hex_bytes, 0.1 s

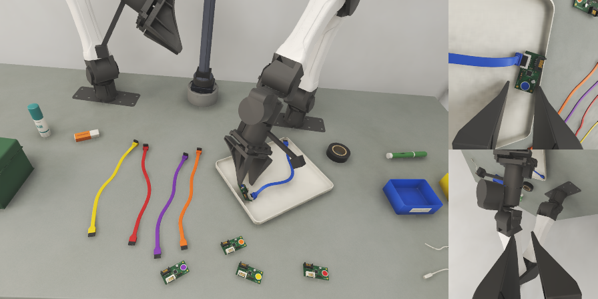R -77 288 572, 84 54 -7, -31 59 74, 21. L 102 538 433, -31 89 -33, -82 -43 -37, 35. Camera 570, 6 71 70, 100 -9 0

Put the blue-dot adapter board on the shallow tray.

800800800800800800B8E7FF7FC8047F8804800895
